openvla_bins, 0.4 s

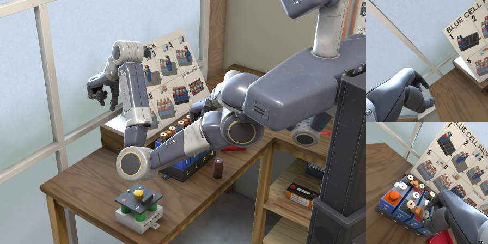R 58 26 1761, -1 85 52, -80 -32 51, 6, tips 15 32 124, 16 62 125, 6 44 64, -10 41 57, -22 41 52. L -231 -54 1542, -1 85 52, 78 34 -52, 14, tips 15 -26 125, 15 -67 125, 6 -44 74, -10 -40 66, -22 -39 59. Base. Camera 1085, 1 -85 -52

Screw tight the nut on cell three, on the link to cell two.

128 128 128 128 128 128 14 127 115 131 127 140 131 128 129 128 128 128 128 127 128 129 128 128 128 128 128 128 36 128 128 128 128 128 128 128 128 128 128 128 128 128 128 128 128 128 128
